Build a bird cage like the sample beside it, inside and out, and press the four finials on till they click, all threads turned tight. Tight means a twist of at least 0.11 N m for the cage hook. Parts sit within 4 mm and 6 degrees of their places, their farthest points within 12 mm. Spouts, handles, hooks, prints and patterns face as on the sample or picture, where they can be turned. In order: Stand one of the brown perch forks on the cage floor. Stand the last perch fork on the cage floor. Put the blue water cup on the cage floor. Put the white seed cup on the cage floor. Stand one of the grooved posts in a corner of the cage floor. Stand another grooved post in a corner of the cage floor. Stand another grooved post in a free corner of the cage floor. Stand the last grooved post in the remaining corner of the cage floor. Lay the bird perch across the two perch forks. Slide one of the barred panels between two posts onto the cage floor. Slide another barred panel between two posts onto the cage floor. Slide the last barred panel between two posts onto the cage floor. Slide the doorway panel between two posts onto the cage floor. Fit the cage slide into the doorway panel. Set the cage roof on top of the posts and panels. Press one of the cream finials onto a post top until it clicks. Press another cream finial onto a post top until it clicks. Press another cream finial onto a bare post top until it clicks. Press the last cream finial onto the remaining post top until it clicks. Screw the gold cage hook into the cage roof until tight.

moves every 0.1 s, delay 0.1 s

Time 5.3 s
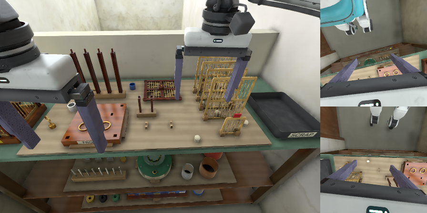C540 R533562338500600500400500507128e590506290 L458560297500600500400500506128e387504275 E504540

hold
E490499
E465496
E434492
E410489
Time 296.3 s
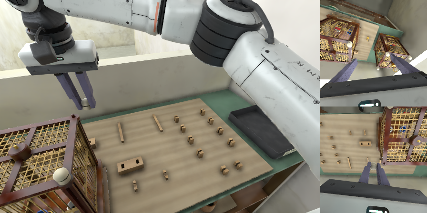C537 R449561338496598519403500476022e526509316 L388539253464587535430500429128e378524178 E475537

R479505499501493500500
R487506499501496500500
R495504500
hold
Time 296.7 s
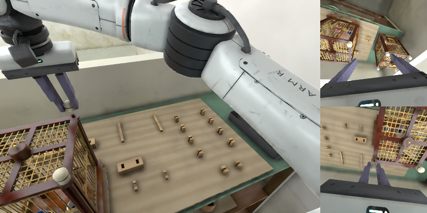C537 R439562337493598520406501465022e516511311 L388539253464587535430500429128e379524178 E475537

hold
R500501500
hold
R500500500
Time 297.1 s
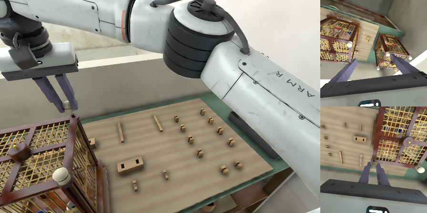C537 R439562337493598520406500465022e516511311 L388539253464587535430500429128e378524178 E475537

hold
hold
R501505500499499500500
R502509500
R501510500499500501500
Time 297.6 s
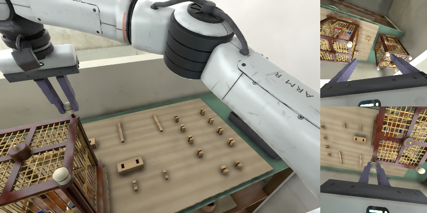C537 R439564337493598519407500464022e517512312 L388539253464587535430500429128e378524178 E475537

R500509500
R500510500
R500512499
R500512500
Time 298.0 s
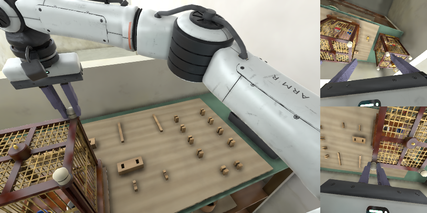C537 R439568337492598519406499465022e518514313 L388539253464587535430500429128e378524178 E475537

R500515500
R500516500
hold
hold
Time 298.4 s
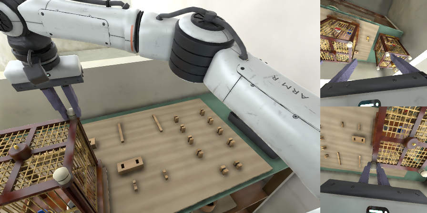C536 R439569337491598520406499465022e518515315 L388539253464587535430500429128e378524179 E475537

R500511500
R500507500
R500504501
R500501500499500499516
hold
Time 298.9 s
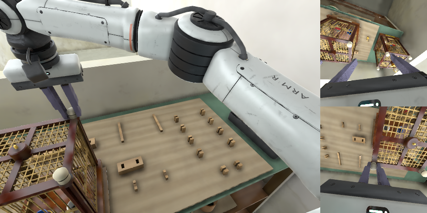C537 R439568337492598519406499465022e518514314 L388539253464587535430500429128e378524178 E475537

R500500499
hold
R500500500
hold
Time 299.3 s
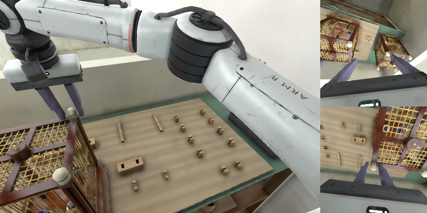C537 R439568337492598519406500465038e518514314 L388539253464587535430500429128e378524178 E475537

hold
hold
R500491500
R502481500
R512476498e511484501
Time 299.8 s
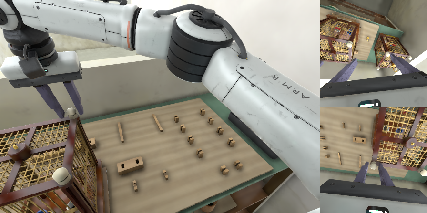C537 R440566337493598519406500465038e518514313 L388539253464587535430500429128e378524178 E475537

R524476496501501500500
R536478494502502501500
R545482493503503501500
R550484493504503500500
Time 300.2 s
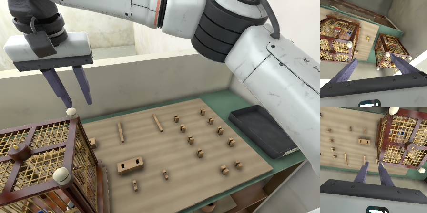C537 R449557335492597521406499466038e528507316 L388539253464587535430500429128e379524178 E475537

R551485494504504500500e548488509
R551486496503504500500e548489506
R552487498503504500500e548493504
R552488501503504500500e548497501
